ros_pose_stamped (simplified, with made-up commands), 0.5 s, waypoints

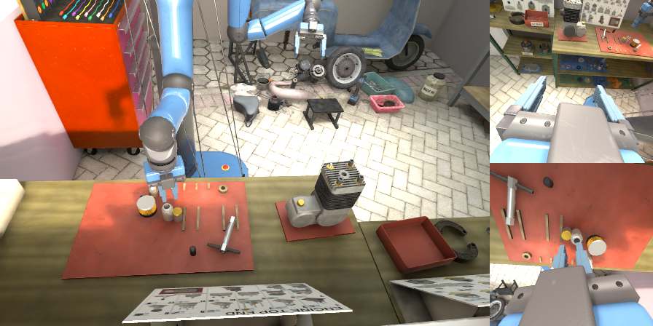R 260 -567 139, 1 0 -100, -70 -72 -1, 20. L 407 189 278, 33 -77 -54, -92 -39 0, 94. Base. Camera 612 -946 803, -24 65 -72, 90 43 8
right_pose: {position: {x: 0.2601, y: -0.5669, z: 0.1390}, orientation: {x: -0.926, y: 0.377, z: -0.004, w: 0.002}}
right_gripper: {position: 0.0200}
left_pose: {position: {x: 0.4075, y: 0.1894, z: 0.2776}, orientation: {x: 0.732, y: -0.485, z: 0.399, w: 0.263}}
left_gripper: {position: 0.0940}
base: {forward: 0.0000, left: 0.0000, turn_left: 0.000}

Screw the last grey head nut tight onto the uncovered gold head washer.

right_pose: {position: {x: 0.1559, y: -0.5599, z: 0.0966}, orientation: {x: -0.999, y: 0.051, z: -0.002, w: -0.003}}
left_pose: {position: {x: 0.4078, y: 0.1899, z: 0.2776}, orientation: {x: 0.732, y: -0.485, z: 0.399, w: 0.263}}
base: {forward: 0.0005, left: -0.0005, turn_left: -0.001}
